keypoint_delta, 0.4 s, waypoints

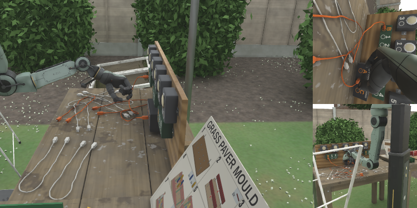R -129 522 1298, 56 64 -53, 67 3 74, 15, tips 22 33 128, 23 80 130, 8 53 89, -13 49 80. Base. Camera 613, 1 38 92, 100 -3 0

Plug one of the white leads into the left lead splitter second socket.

R500524509506494499509495508t500500500i500501501m500500500r499500500 B500500500
